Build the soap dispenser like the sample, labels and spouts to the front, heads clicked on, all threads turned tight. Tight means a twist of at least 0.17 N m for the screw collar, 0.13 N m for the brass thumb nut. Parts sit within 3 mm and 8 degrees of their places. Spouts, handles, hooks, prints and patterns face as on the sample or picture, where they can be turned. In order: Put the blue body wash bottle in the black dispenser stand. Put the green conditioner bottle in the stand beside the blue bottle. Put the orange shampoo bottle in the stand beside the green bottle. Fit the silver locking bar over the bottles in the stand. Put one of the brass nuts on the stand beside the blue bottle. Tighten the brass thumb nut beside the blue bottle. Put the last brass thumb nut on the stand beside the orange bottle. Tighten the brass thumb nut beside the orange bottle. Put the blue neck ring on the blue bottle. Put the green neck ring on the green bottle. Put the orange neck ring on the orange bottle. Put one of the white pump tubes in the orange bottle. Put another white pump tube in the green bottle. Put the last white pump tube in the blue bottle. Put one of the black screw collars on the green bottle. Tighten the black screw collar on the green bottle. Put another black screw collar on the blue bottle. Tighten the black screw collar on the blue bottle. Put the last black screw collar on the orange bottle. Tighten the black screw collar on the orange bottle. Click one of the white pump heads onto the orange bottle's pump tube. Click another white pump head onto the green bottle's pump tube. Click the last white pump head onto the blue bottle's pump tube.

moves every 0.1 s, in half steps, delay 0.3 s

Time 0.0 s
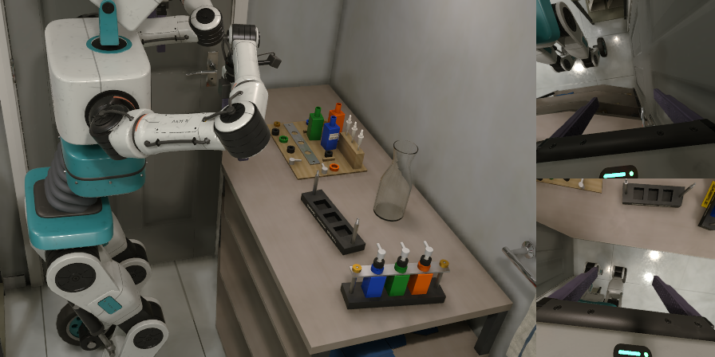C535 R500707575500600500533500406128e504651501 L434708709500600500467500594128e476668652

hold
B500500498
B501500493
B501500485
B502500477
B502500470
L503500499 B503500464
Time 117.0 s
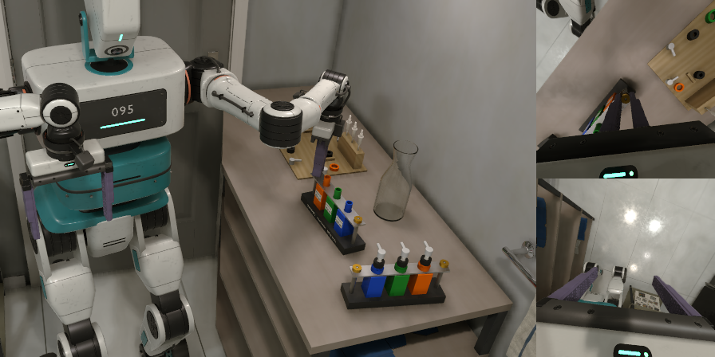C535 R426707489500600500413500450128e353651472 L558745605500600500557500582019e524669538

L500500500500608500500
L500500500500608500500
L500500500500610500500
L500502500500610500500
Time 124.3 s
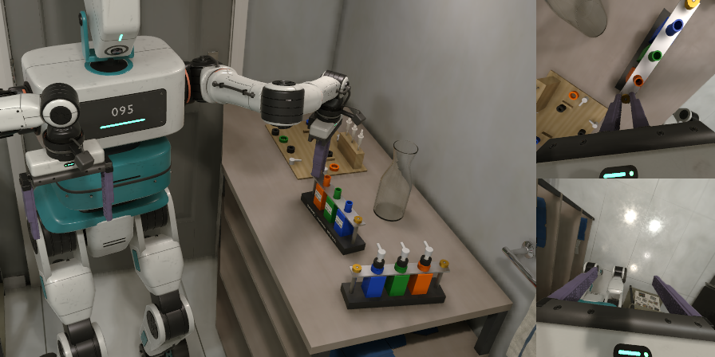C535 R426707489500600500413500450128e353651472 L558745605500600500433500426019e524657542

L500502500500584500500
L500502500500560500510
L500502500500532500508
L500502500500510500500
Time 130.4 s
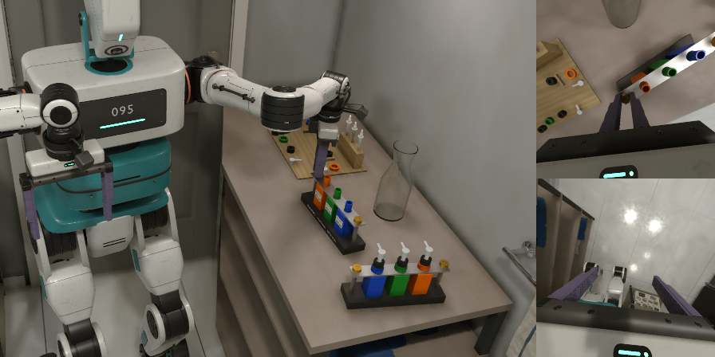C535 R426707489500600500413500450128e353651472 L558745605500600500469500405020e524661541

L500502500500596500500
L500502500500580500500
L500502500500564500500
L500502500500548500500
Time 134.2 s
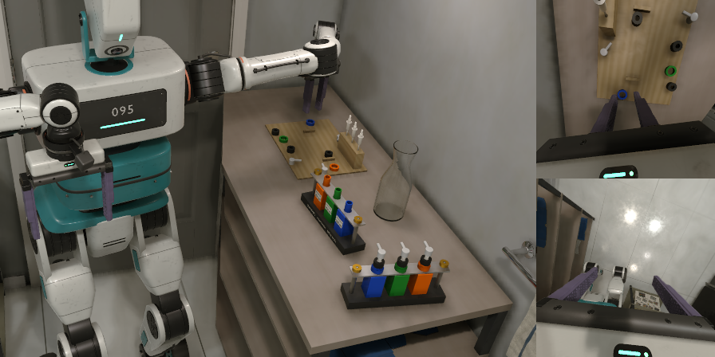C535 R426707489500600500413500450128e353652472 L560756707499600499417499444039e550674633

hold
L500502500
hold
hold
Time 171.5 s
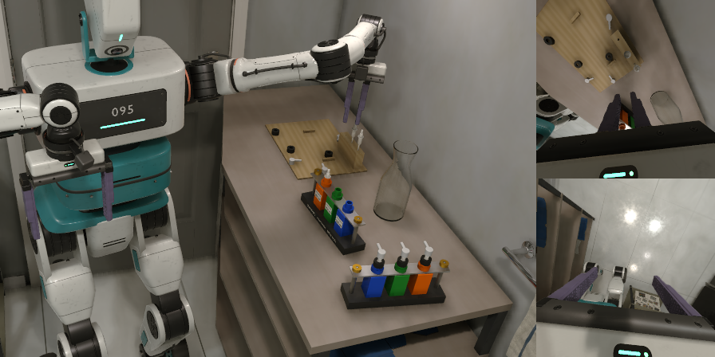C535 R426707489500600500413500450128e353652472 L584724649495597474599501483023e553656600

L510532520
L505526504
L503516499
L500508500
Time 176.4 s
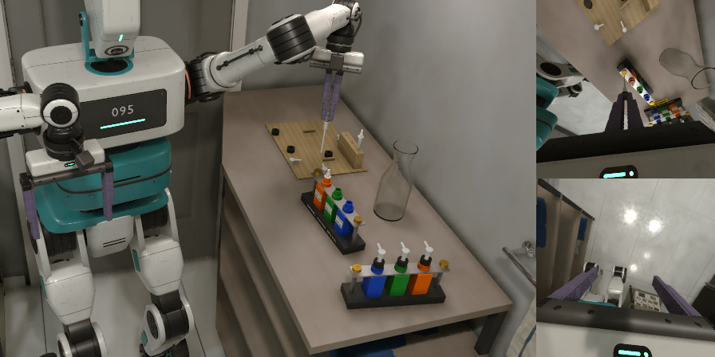C535 R426707489500600500413500450128e353651472 L559703602496595470599500489007e521632557

L533522441
L520554467
L509552486
L503532499
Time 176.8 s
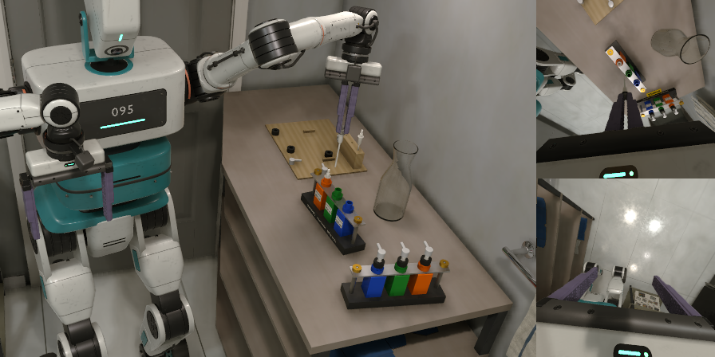C535 R426707489500600500413500450128e353651472 L568701583497595470600501490007e516634551

L499514502
hold
L500500500
L500500500
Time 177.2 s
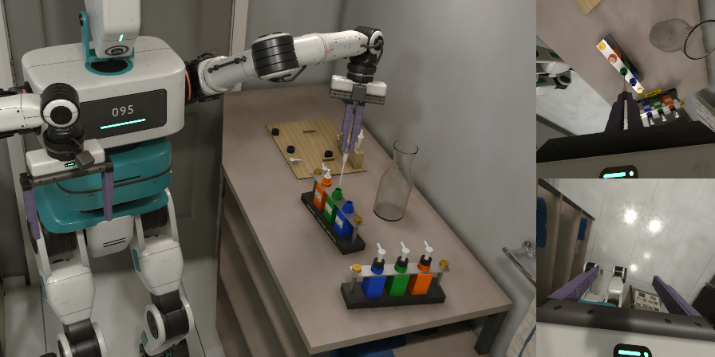C535 R426707489500600500413500450128e353651472 L569710580496595469600501491007e518637549

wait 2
L500512500
L498524499502500501500
L501530498
L501534498
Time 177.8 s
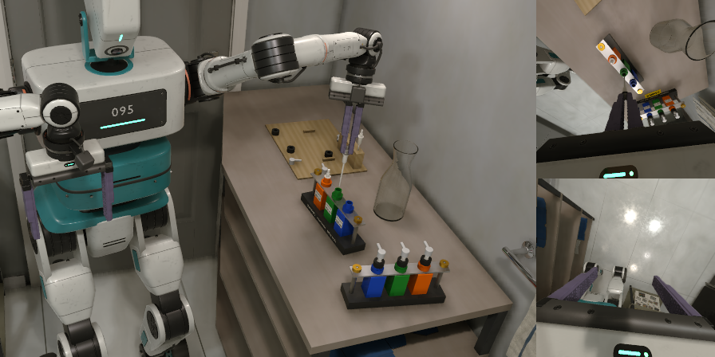C535 R426707489500600500413500450128e353651472 L569711580497595469600500491007e518637549

L499538502
L500542500
L500550500
L500556500
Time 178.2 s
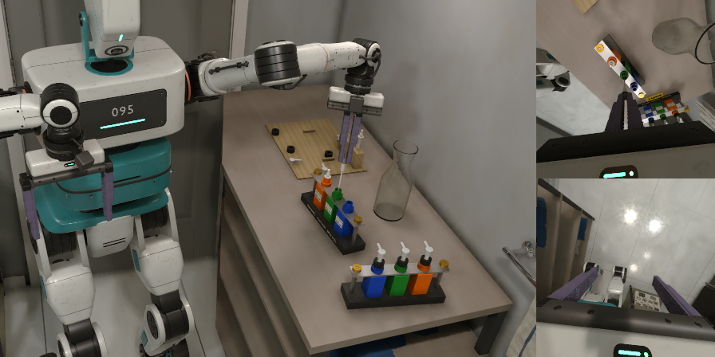C535 R426707489500600500413500450128e353651472 L569720580496595470600501491007e520641548

L502548501
L500536500
L498530499
L499530502
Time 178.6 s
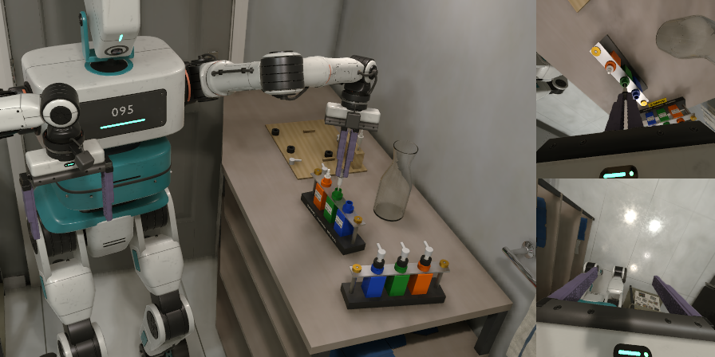C535 R426707489500600500413500450128e353651472 L570731580496595470600501491007e523646547

L502528501
L500522500
L500512500
hold
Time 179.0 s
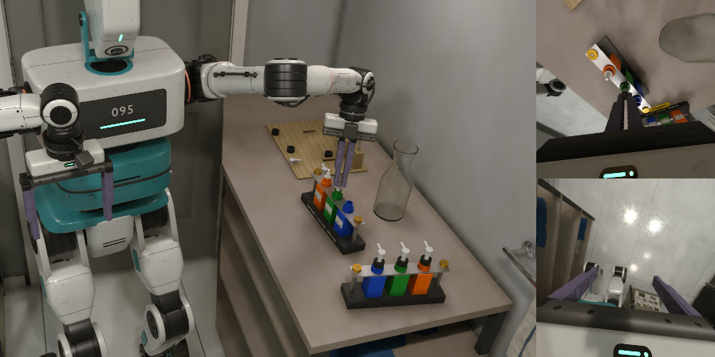C535 R426707489500600500413500450128e353651472 L569738580496595470600501491007e525649547

hold
hold
L500502500502500501511
hold
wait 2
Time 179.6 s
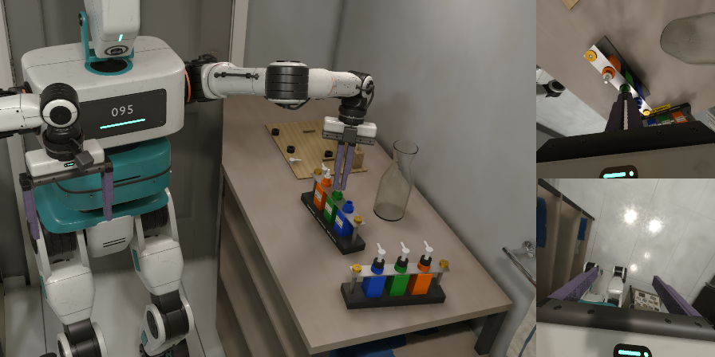C535 R426707489500600500413500450128e353652472 L569738580496595470600501491007e525649546

L500492500e497488503
L500480500
L504466512498498499505
L513456536500494500500
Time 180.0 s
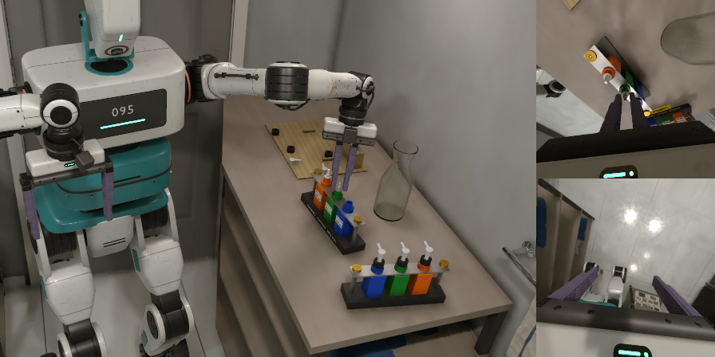C535 R426707489500600500413500450128e353651472 L569738580496596471600501491018e525649547

L521460562500488500500
L527478583500484500500
L532488593498484499500
L533490596498484499500
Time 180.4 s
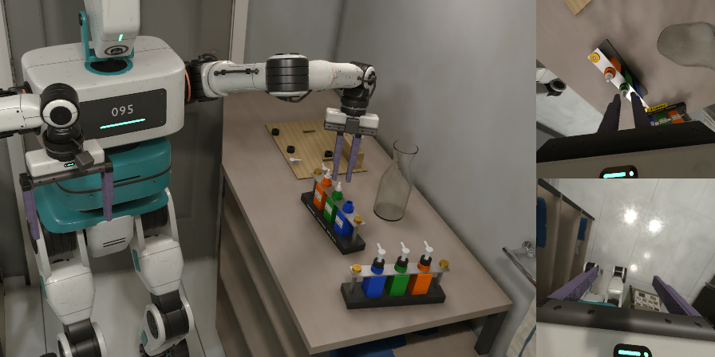C535 R426707489500600500413500450128e353651472 L572729587498595470600501496023e528645552

L533492596501482498500
L531492595501482498500
L531490595500484500500
L533490596500484500500
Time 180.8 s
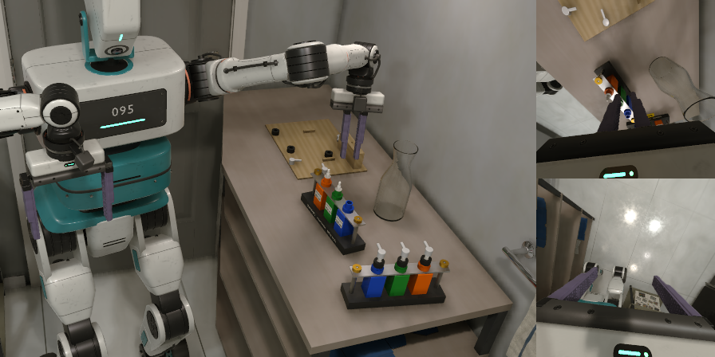C535 R426707489500600500413500450128e353651472 L578727606501595469600501507023e539644567

L533492596501482498500
L532492593501482498500
L530496592501484498500
L531504589501484498500
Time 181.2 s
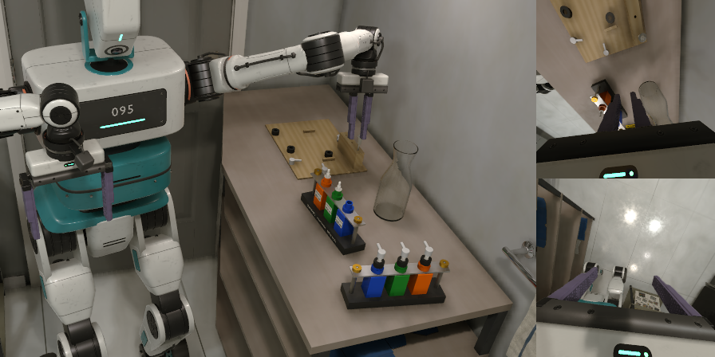C535 R426707489500600500413500450128e353651472 L585725628505595469598501520023e548646585

L524516567501488498500
L513530536501494498500
L506530513
L502522501503498499500
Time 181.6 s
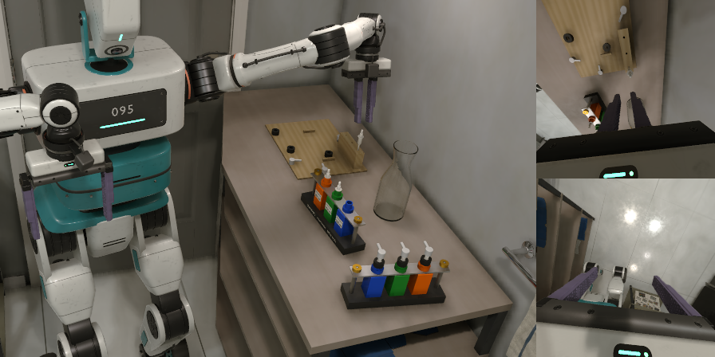C535 R426707489500600500413500450128e353651472 L591725647509595470595501532023e551651603

L500514500
L501506498500500500500
L500500500
hold
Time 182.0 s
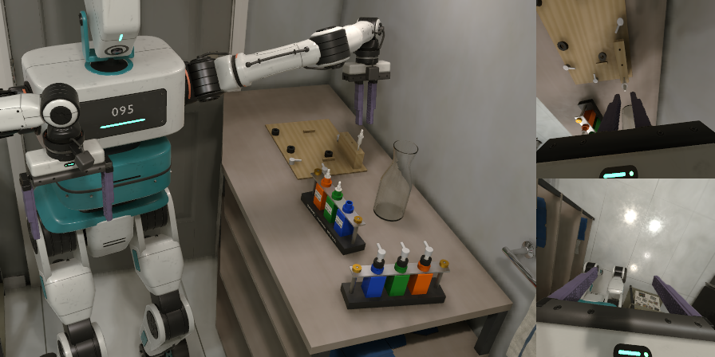C535 R426707489500600500413500450128e353651472 L593731650510595471594500534023e552653604

hold
hold
L501508498
L501518498
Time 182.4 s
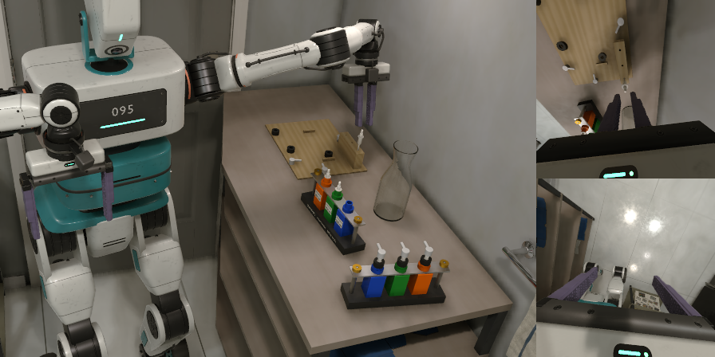C535 R426707489500600500413500450128e353651472 L592731650510595471594500534023e552653604

L502528501
L500536500
L500532500
L500522500
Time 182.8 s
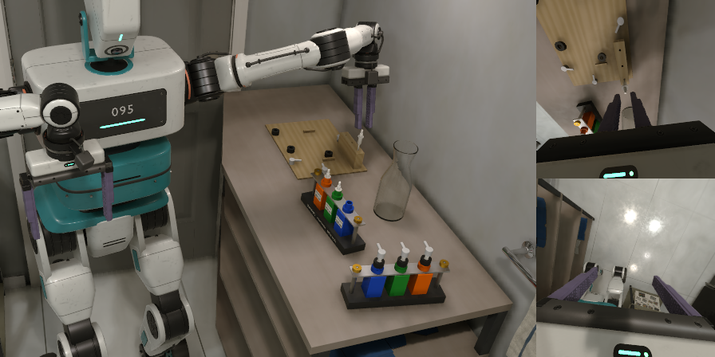C535 R426707489500600500413500450128e353651472 L593735650510595471594500533023e553654604

hold
L500502500
L500500500500500500485
hold
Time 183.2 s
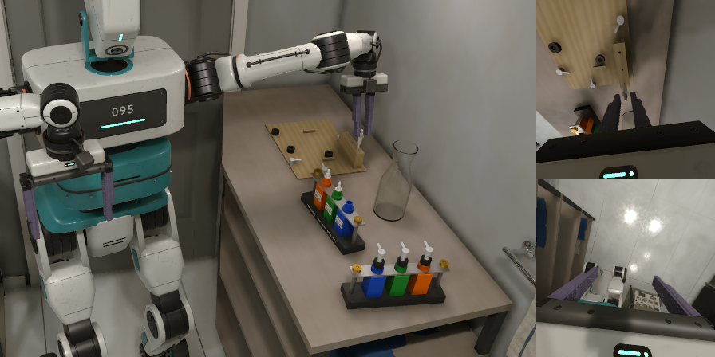C535 R426707489500600500413500450128e353651472 L593740650510595471594500533023e553656605

hold
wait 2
L500500500500500500497
hold
hold
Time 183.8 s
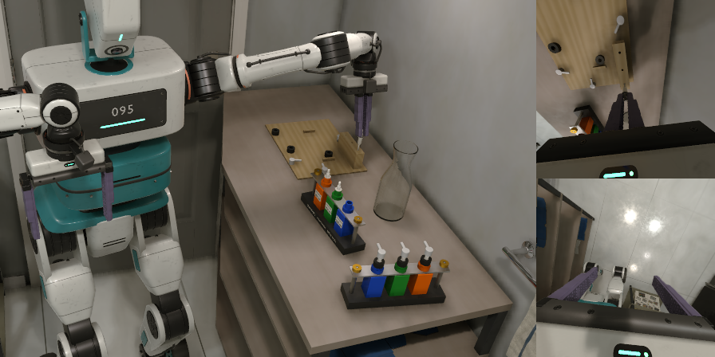C535 R426707489500600500413500450128e353651472 L593740650510595471594500533008e553656605

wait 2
L500486500
L500468500
L501442498
L499420497
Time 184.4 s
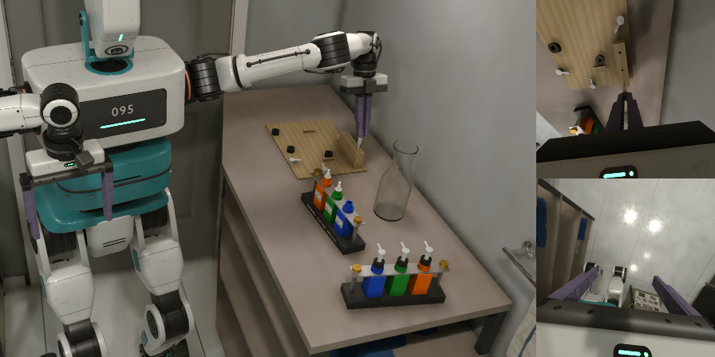C535 R426707489500600500413500450128e353651472 L593738650510595471594500533008e553655605

L486412491
L471420480
L450446462500498500500
L430470445
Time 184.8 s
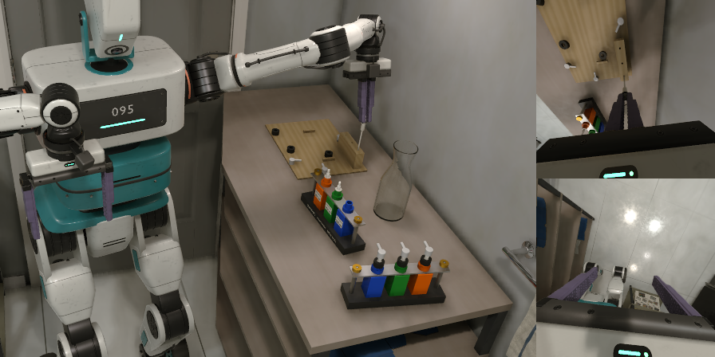C535 R426707489500600500413500450128e353651472 L591721649511595471594500534008e551650602

L426482433
L428484427499498502500
L436482421
L443480418499498502500
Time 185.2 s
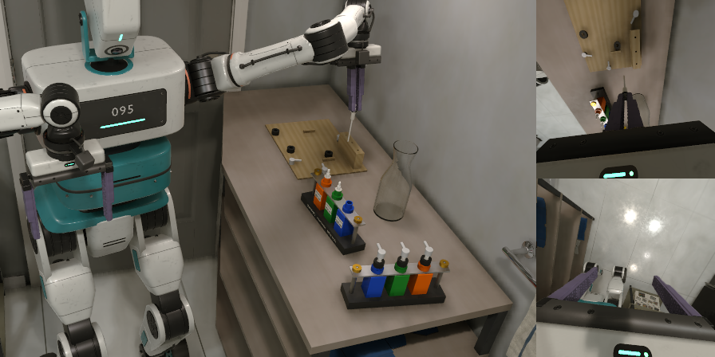C535 R426707489500600500413500450128e353651472 L576713636512595471594499535008e546643586

L452480410499498502500e447488414
L462480405499498502500e428474419
L476480403499498504500e424480424
L489480401499496504500
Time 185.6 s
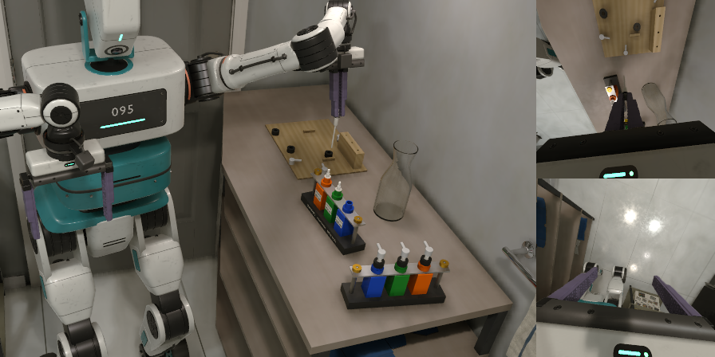C535 R426707489500600500413500450128e353651472 L566709619513595472593499537008e536640567

L504480400
L514480401500498500500e431498449
L524480403498498499500e435492461
L532480405498498499500e456508468
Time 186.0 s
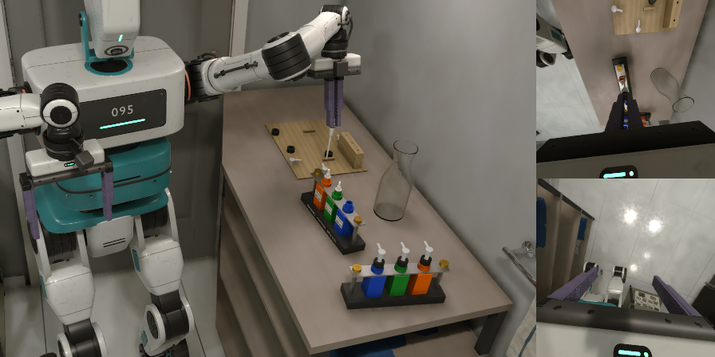C535 R426707489500600500413500450128e353651472 L563705597512595472592500539008e520639549

L542484408
L545494416500498500500
L535524440
L520554465498498499500
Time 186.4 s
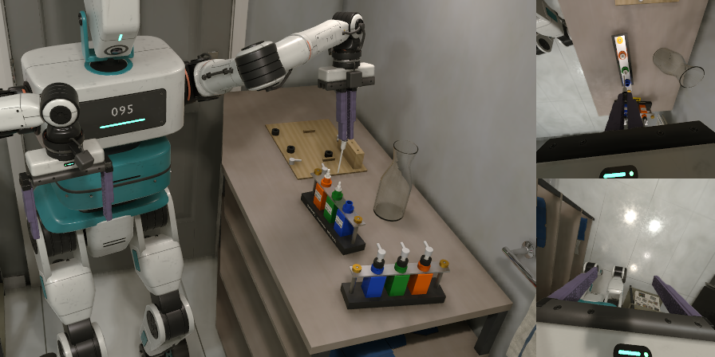C535 R426707489500600500413500450128e353651472 L570701576513595472591499541008e509641541

L511552487
L503532499
L499514502
hold
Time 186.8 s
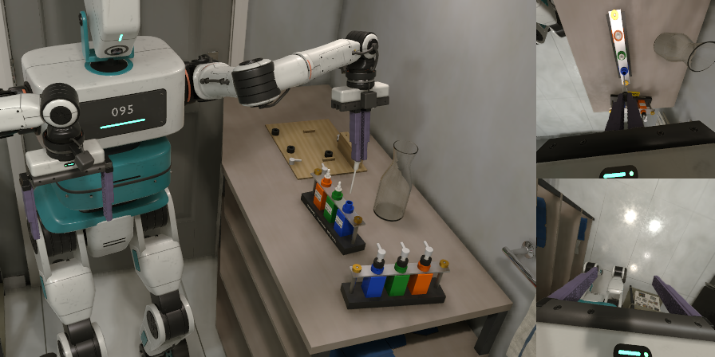C535 R426707489500600500413500450128e353651472 L576709567513595472591500542008e509647537

hold
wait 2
L502510501
L502522501497500501500
L501532503
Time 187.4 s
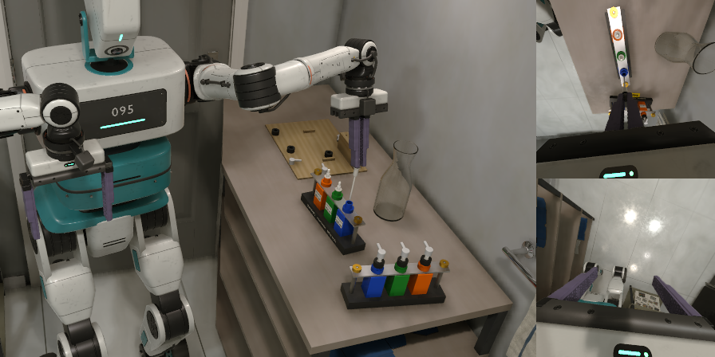C535 R426707489500600500413500450128e353651472 L576711567513595472591500542008e509648537

L500536500
L500538500
L500542500
L500550500
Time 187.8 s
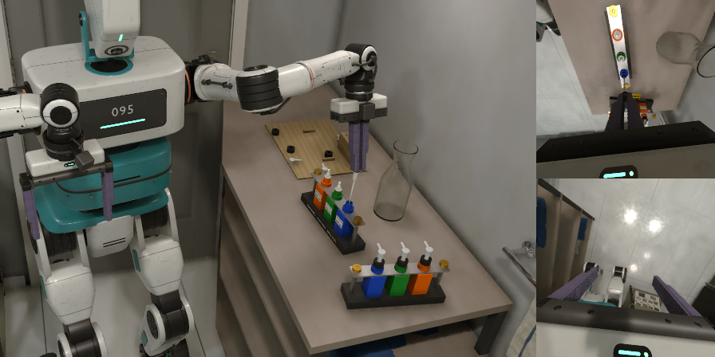C535 R426707489500600500413500450128e353651472 L576717567513595471591501542008e511651537

L500554500
L500546500
L500536500
L498532499
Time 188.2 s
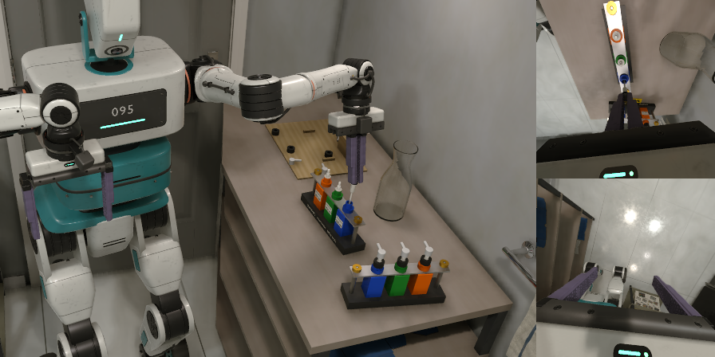C535 R426707489500600500413500450128e353651472 L576728567513595471591501542008e513656535

L500530500
L500526500
L500522500
hold
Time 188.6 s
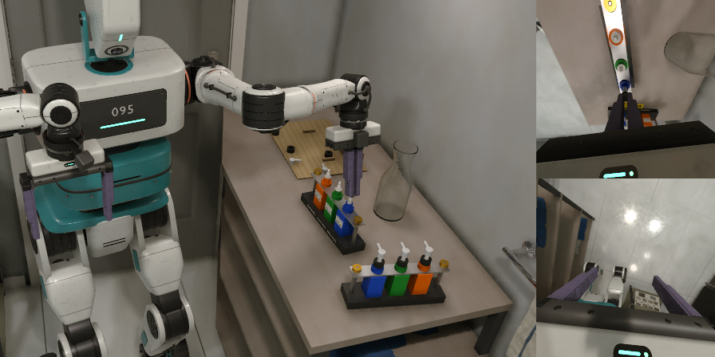C535 R426707489500600500413500450128e353651472 L576736567513595471591501542008e514660535

L500504500
hold
hold
L500502500500500500511
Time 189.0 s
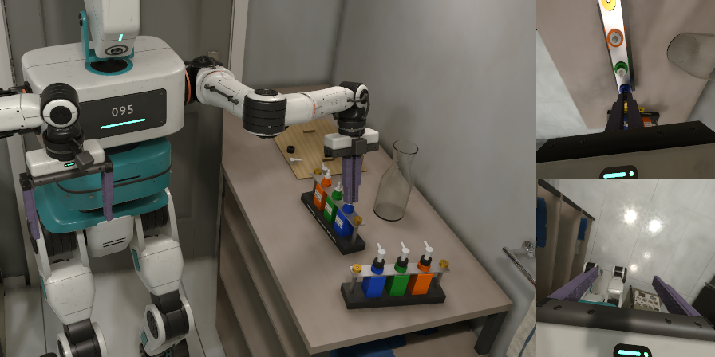C535 R426707489500600500413500450128e353651472 L576738567513595471591501542008e515661535

hold
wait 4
L500492500e497490501
L500480500e495482503
L499458502
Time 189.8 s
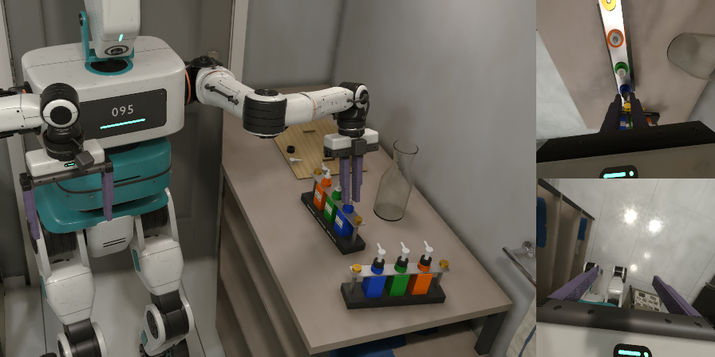C535 R426707489500600500413500450128e353651472 L576739567513595471591501542019e515661535

L497432509502500501500
L489432532504500501516
L481454563505500504500
L473486586507498504500
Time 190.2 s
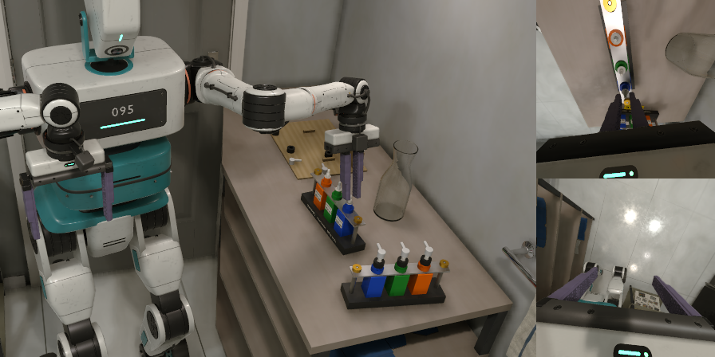C535 R426707489500600500413500450128e353651472 L576732568513595471591500542019e513656536

L470514593507498504500
L470528595509498505500
L470530595509498503500
L470530595509500503500
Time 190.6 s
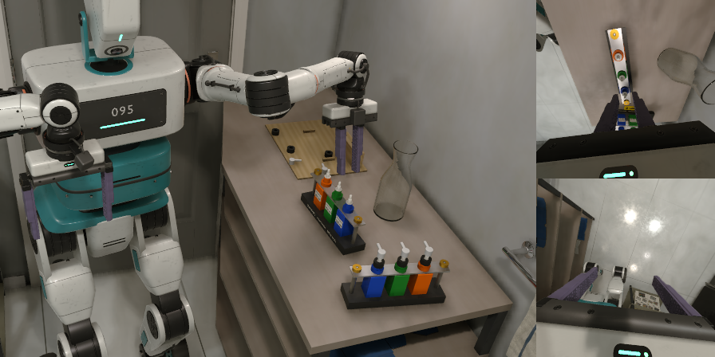C535 R426707489500600500413500450128e353651472 L571724583511596476590500543035e519652541

L467532597509500505500
L467532597509498505500
L470532595509498503500
L470530595509498503500e550510557
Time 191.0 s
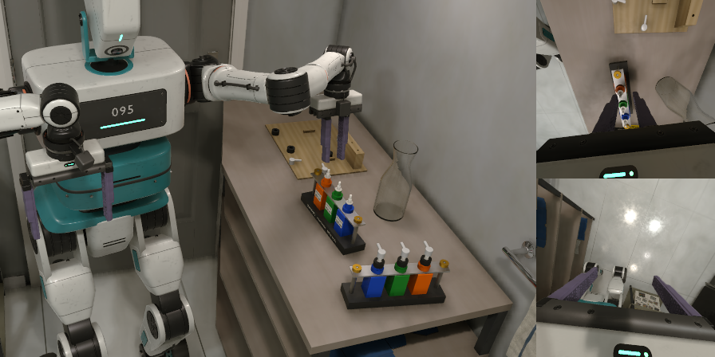C535 R426707489500600500413500450128e353651472 L563732606508598482590501543035e531654549

L470530595511498504500e547510562
L470530595511498504500
L470530595509498503500
L470530595509498505500
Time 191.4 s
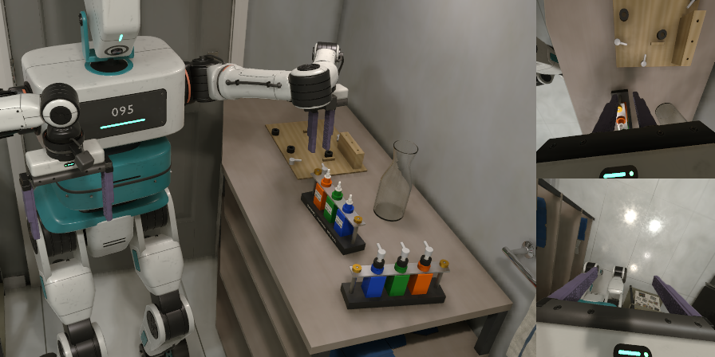C535 R426707489500600500413500450128e353651472 L556738628505599489589500545035e542656563

L470530595509498505500
L469534591509498503500
L471540585509498503500
L480542565508500503500
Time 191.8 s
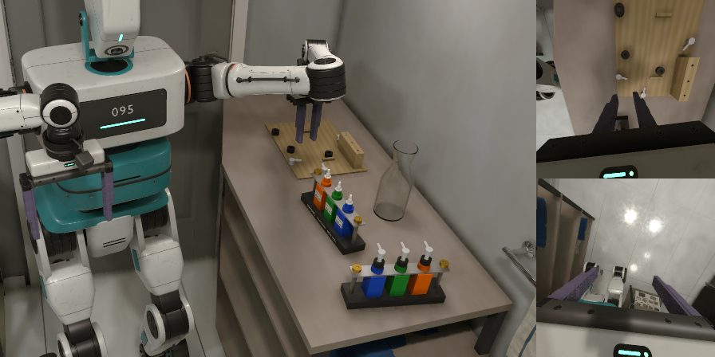C535 R426707489500600500413500450128e353651472 L550744647502600494589501546035e552661580

L491542533
L497536509
L497524501
L500512500
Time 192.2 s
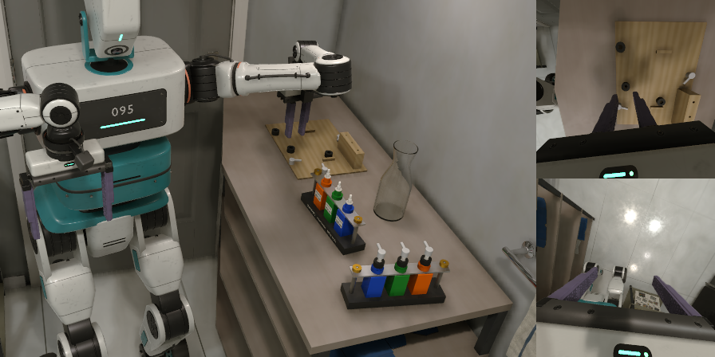C535 R426707489500600500413500450128e353651472 L544753663500600499589501546035e555665593

hold
hold
hold
hold
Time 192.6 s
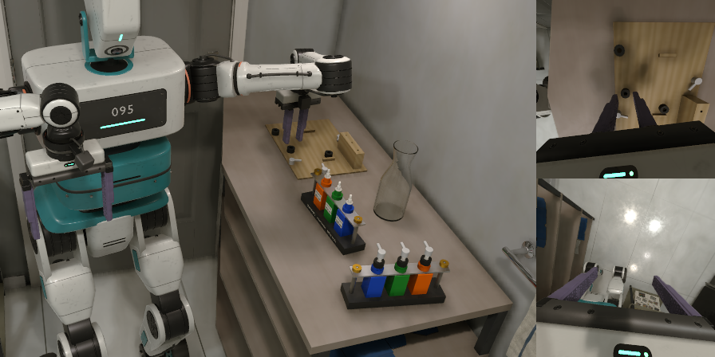C535 R426707489500600500413500450128e353651472 L544758663500600499589500546035e555666594

hold
L500508500
L500518500502498501500
L500528500
L500534500
L500530500
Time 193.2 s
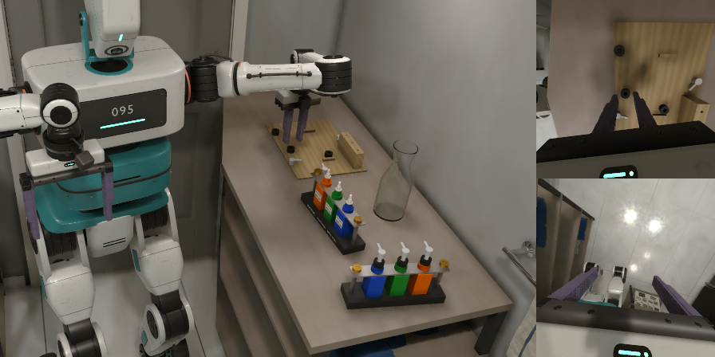C535 R426707489500600500413500450128e353651472 L544760663500600500588500547035e555666594

L500520500
hold
L500502500
L500500500500500500482
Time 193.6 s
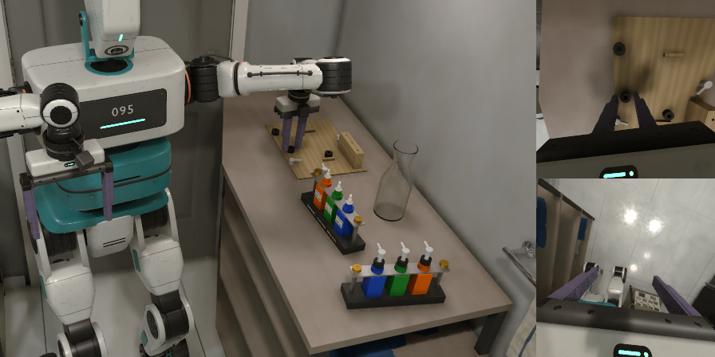C535 R426707489500600500413500450128e353651472 L544766663500600500588500547035e556667596

hold
hold
hold
hold
hold
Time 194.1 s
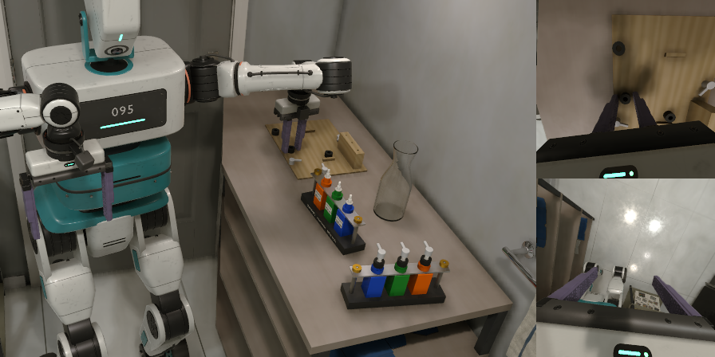C535 R426707489500600500413500450128e353651472 L544766663500600500588500547028e556667596

hold
L500500500500500500490
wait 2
L501488498
L502472494500498500500
L506454475500488500500
L514444452500476500500
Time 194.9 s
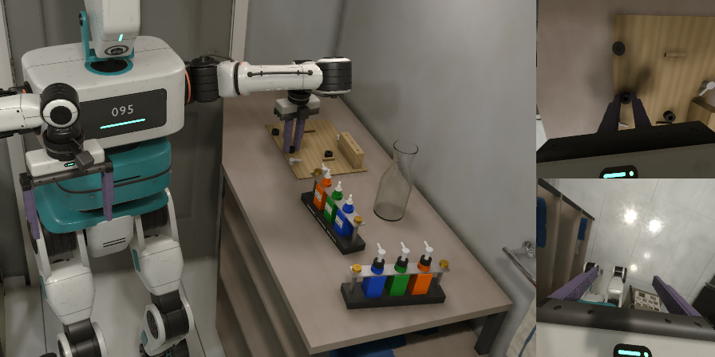C535 R426707489500600500413500450128e353651472 L544764663500600500588500547024e556667595

L521446433500466500500
L525452420499458502500
L527456414497456501500
L525456413498456499500
